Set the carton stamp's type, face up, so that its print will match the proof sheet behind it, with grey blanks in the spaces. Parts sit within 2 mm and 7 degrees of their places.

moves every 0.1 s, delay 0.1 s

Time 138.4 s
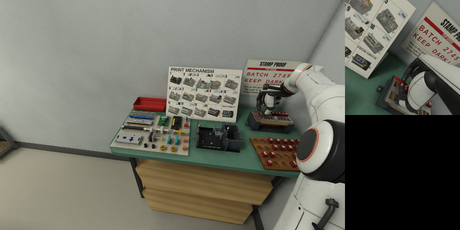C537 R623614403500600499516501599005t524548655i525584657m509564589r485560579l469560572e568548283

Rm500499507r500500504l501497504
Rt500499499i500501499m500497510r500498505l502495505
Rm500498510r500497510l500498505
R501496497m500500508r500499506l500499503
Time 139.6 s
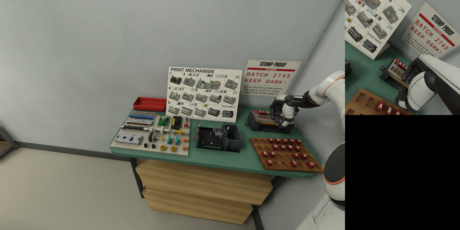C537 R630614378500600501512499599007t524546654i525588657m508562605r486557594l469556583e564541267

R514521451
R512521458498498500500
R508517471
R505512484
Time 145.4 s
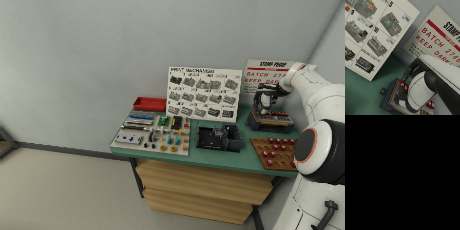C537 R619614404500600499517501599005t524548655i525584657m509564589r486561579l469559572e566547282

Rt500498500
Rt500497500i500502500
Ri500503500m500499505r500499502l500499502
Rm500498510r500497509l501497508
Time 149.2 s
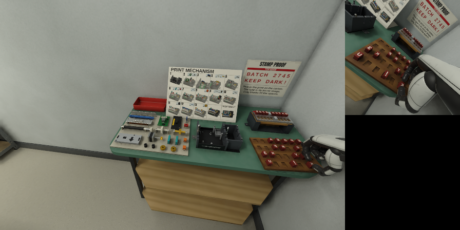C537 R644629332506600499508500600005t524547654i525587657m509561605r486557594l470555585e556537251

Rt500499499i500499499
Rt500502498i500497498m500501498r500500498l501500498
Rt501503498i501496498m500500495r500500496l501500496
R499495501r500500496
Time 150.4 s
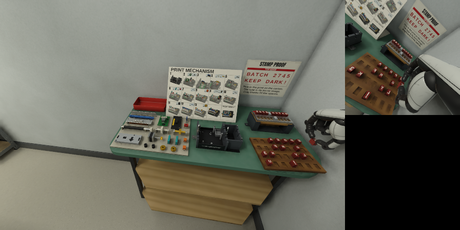C537 R647606348506600499509501600004t525548655i526585656m509562592r486558582l470558575e561538256

R508481551501502499500m500502498r500502498l500501498
R508488553501502499500
R508496554501502499500
R507510549502502499500
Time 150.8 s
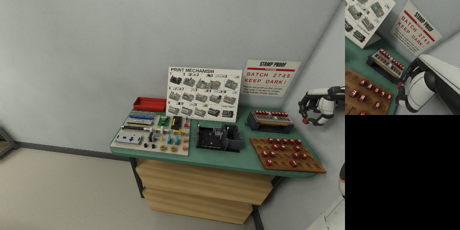C537 R650598370506600497513502599005t525548655i526585656m509564589r486560580l469559572e572544270

R506523542502502499500
R505529528
R502525513
R500517503
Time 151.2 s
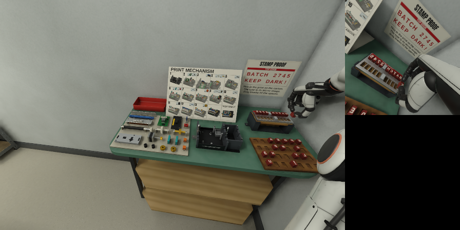C537 R654606388506600497515502599005t525548655i526585656m509564589r486560580l469559572e579552282

hold
hold
hold
R500500499
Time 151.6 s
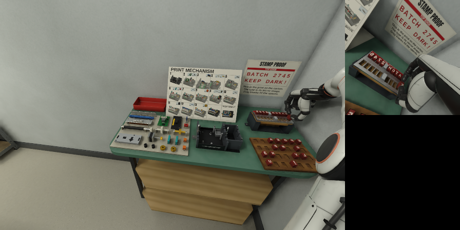C537 R654610389507600498515501599005t525548655i526585656m509564589r486560580l469559572e579551282

hold
hold
hold
R500501498500502500500
R500502498500503500500
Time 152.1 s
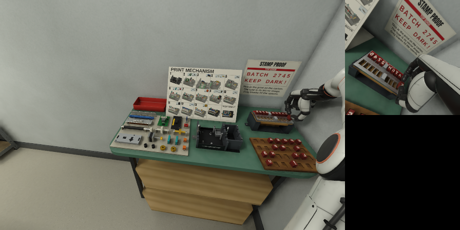C537 R654611389507600498515501599005t525548655i526585656m509564589r486560580l469559572e579551282

R499503498
R499503499
R499503499
R499503499
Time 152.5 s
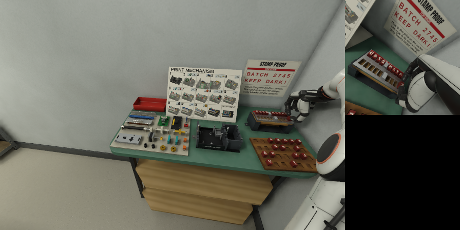C537 R654613389507600498518501598005t525548655i526585656m509564589r486560580l469559572e579551281

R500502499
hold
hold
hold
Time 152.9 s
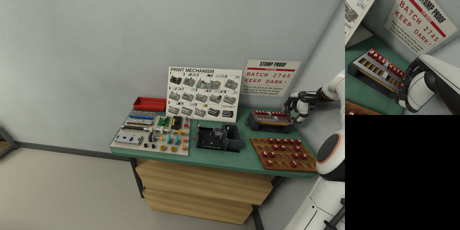C537 R654614389507600498518501598005t525548655i526585656m509564589r486560580l469559572e579551281

Rt500503499i500498500
R499498499t500500499i500499500
Rt500499500i500501500
Rt500498500i500502499
Rt500498500
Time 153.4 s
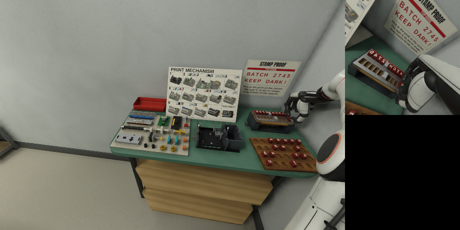C537 R654613388507600498518501598005t524548655i526585657m509564589r486560580l469559572e578551281

Ri500502500m500498507r500500504l501498505
R499495499m500499508r500498505l500498504
R499488498m500500508r500498509l501498508
R500486489501499499500i499500500m500500508r500498507l501499504
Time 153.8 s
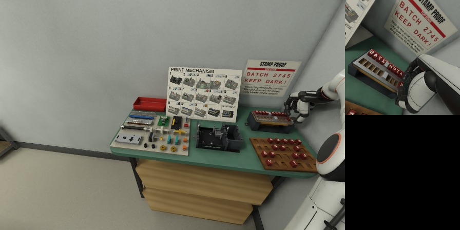C537 R654613388507600498518501598007t524546655i526587656m509562595r486559583l469557576e578551281

R500491474501497498500m500499507r500500505
R500502463500496498500m500499505r500500503l500500502
R500516461500496498500r500500503
R500527463500496498500m500500502l500500502
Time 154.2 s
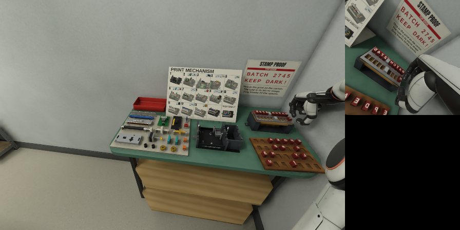C537 R654610379509600500514499599007t524546655i525588656m509561604r486558591l469556580e575546274

R499531467500496498500r500499502l501500502
R499528474500497499500l501500502
R500520483499498499500
R500512491l500499501
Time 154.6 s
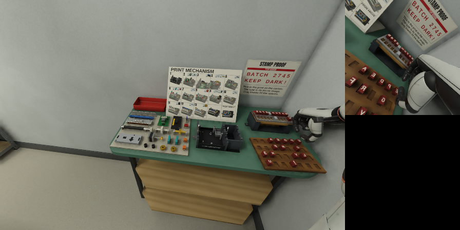C537 R654622366512599501508498600007t524546655i525588656m509561605r486557594l470556583e570542266

hold
R499500499
hold
hold
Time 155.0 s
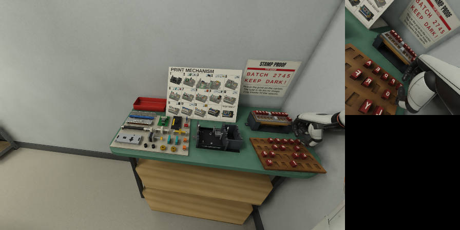C537 R654626363513599500507499600007t524546655i525588656m509561605r486557594l470555584e570542266

hold
R501502500
R501505500500499499500
R501506499
R500505499
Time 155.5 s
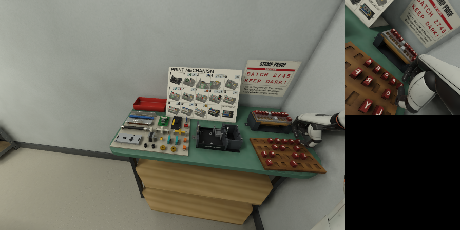C537 R654627363513599500507499600007t524546655i525588656m509561605r486557594l470555584e571543266

hold
hold
R499499499
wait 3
Rt500505500i501495500
hold
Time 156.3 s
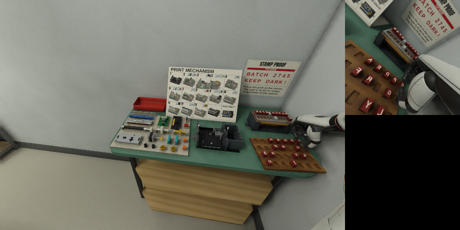C537 R655629363514599500506499600007t524546655i525588656m509561605r486557594l470555584e571543266

Rt500504500i501495500
Rt500500499i500499499
Rt500503498i500497498m500500497r500501497l501501498
Rt500504497m500499495r500500496l501501496
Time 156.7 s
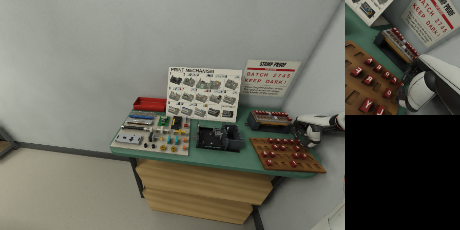C537 R655629363514599500506499600004t524548655i526584657m509561605r486557594l470555584e571543266

R499495500t501504498r500500496
R499487500t501505498i501496498m500500495r500500496l501501496
R499474503m500500495r500500496l501501497
R498461508500501500500m500500495r500500496l501501497
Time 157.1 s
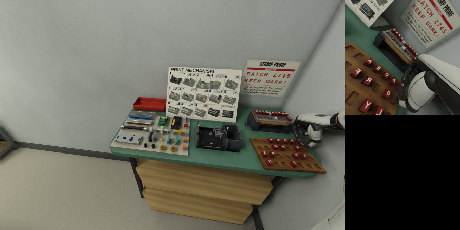C537 R654626363514599500506499600003t524548655i525585656m509561600r486557589l470556580e571542266

R496454517500502500500m500500496r499501496l500501497
R494456527500503500500m500500496r499501496l500500497
R492467538500503500500m500501496r500501496l500501497
R490481546500504500500
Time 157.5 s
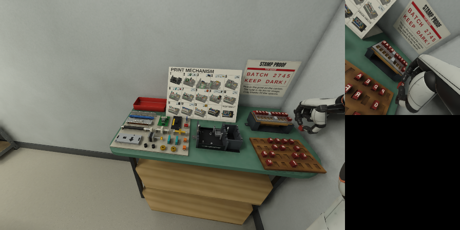C537 R653609371514599500509499600003t524548655i526585656m509561593r486558584l470558576e570543268

R490497543500504500500m500502498r500502498l500501498
R493510531
R496515517501501499500m500502498r499502498l500501499
R498514506
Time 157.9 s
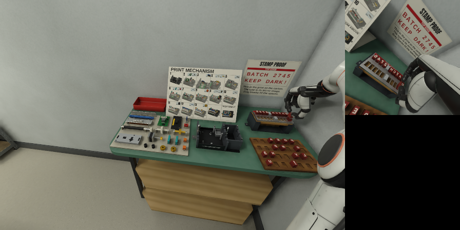C537 R650606388513599498514500599004t524548655i526585656m509563590r486559581l469559573e574548278

R499510499
R500504498
hold
hold
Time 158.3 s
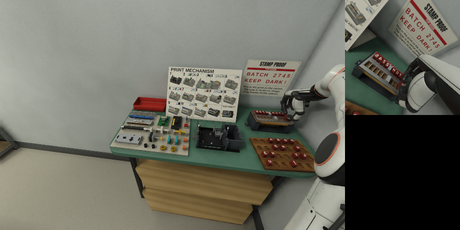C537 R649611390514599499515499599005t524548655i526585656m509564589r486560580l469560572e574548279

hold
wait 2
R500501499501501500500
R499503499
R499504499
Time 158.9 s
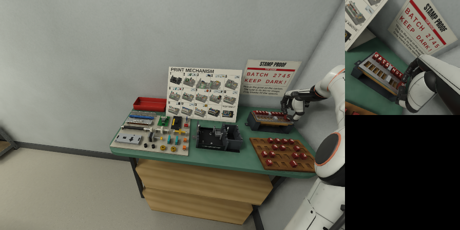C537 R650611390514599499516498599005t524548655i526585656m509564589r486560580l469560572e574548279

R499504499
R500504499
R500503499
hold
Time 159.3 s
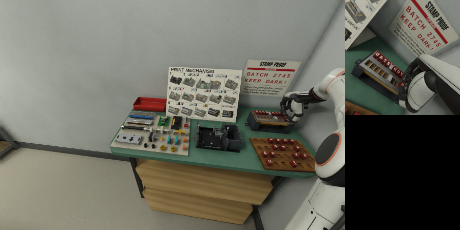C537 R650614390514599499516498599005t525548655i526584656m509564589r486560580l469560572e574548279

hold
Rt500504499i500497499
Rt500501500i500499500
Rt500499500i500501500
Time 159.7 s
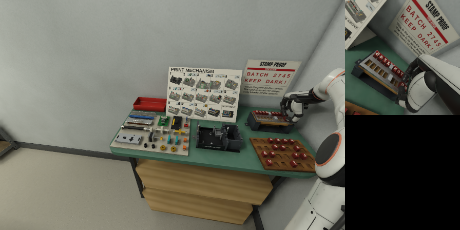C537 R650614389514599499516498599005t524548655i525585656m509564589r486560580l469560572e574548278

Rt500498500
Rt500498500i500502500
Ri500502500m500498507r500500504l501497504
R499497499m500497510r500498505l500498504
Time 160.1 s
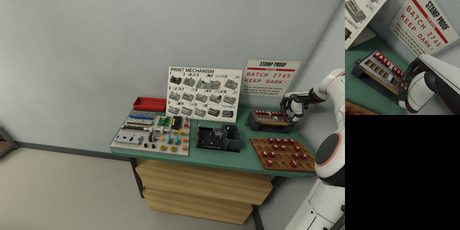C537 R650614389514599500516498599008t524546655i525586656m509564589r486560580l469560572e574548278

R497492497m500498511r500500507l501498507
R494487492500500501500i499501500m499500508r500499506
R486492481500498503500m499501506r500500505l500499503
R478502470500497505500m500500503l500500502
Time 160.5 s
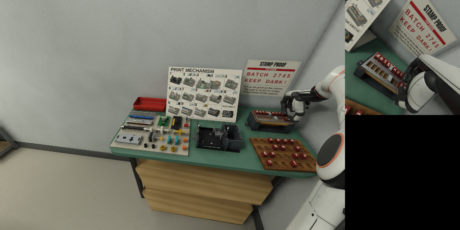C537 R646610386512599500514499599008t524546655i525588657m509562603r486559589l469556580e571545275

R474512464500497506500m500500502r500500503l500500502
R473519463499497506500i500499500l501500502
R474525466499497506500r500499502l501500502
R478525471499497505500r500499502
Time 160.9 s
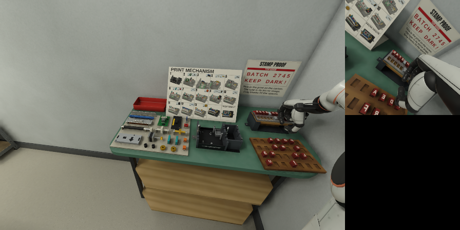C537 R636617373505600501511499599008t524546655i525588657m509561605r486559592l469556583e565541266

R485521479499498504500l500499502
R491516487499499503500r500499501
R496509493499499502500
Rl501500500
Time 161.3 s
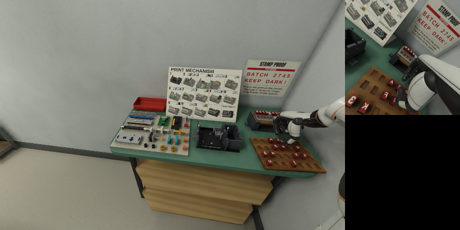C537 R630625365501600501508499600008t524546655i525588657m509561605r486557594l469555585e561539261

hold
hold
R499499500
hold
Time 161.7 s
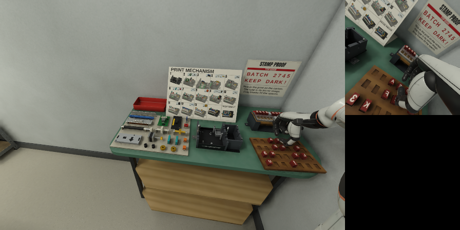C537 R630626365500600500507500600008t524546655i525588657m509561605r486557594l470555585e561539261

hold
hold
R500503499
R500506499
R500507499
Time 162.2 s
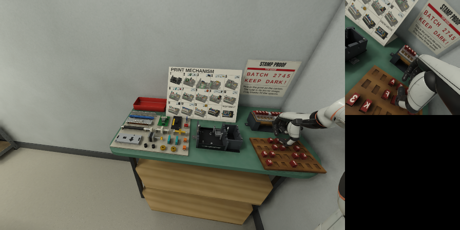C537 R630627365500600500507500600008t524546655i525588657m509561605r486557594l470555585e561539261

R500505499
R500503499
hold
hold
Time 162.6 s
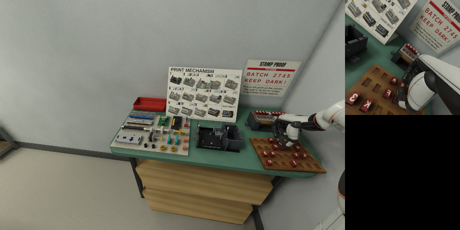C537 R630629365500600500507500600008t524546655i525588657m509561605r486557594l470555585e562539262

hold
Rt500505500i501495500
hold
Rt500504500i501494500
Rt500499499i500498499
Rt500502498i500497498m500500499r500500498l500500498
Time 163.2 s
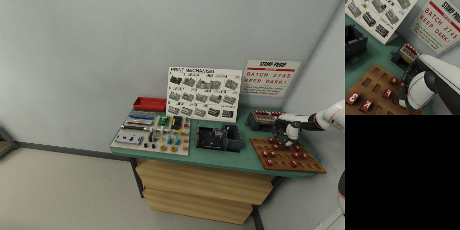C537 R630629365500600500507500600003t524548656i526584658m509561605r486557594l470555585e562539262

Rt501504497i501496497m500500495r500500496l501500496
R500495500r500500496
R500486500t501505498i501495498m500500495r500500496l501501496
R501474503i500495498m500500496r500500496l501501496
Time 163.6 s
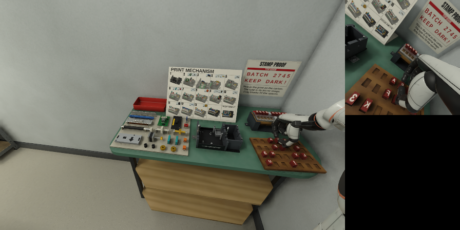C537 R630627365500600500508500600004t525548655i526584657m509561600r486557590l470556581e562539262

R505461508m500500496r500501496
R510457517500501500500m500500496r500501496l500501497
R516461527500503500500m500500496r500501496l500501497
R521471536500504500500m500500496r499501496l500501497
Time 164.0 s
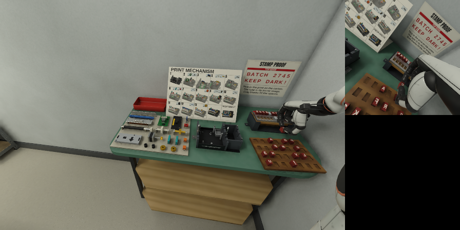C537 R633611371500600500509500600004t525548655i525584657m509562594r486557585l470557576e563540263

R525485541500504500500m500501496r499501497l500501497
R524498539500503500500
R518507530500502500500m500502498r500502498l500501499
R511511518501502499500
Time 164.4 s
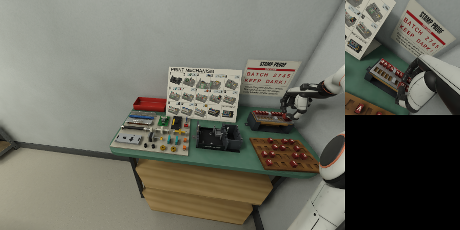C537 R643606387499600498514502599004t525548655i525584657m509563590r486558581l469559573e574547277

R504512508
R500509501t500505498r499502499
R499504499
hold
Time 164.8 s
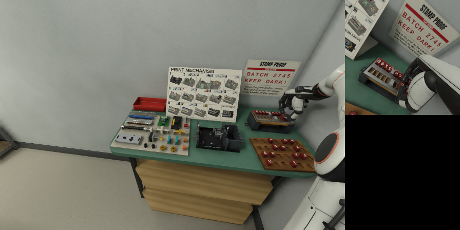C537 R645611390500600499515501599005t525548655i525584657m509564589r486561580l469559572e577550281

hold
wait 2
R500500499
R500501499501502500500
R499502499
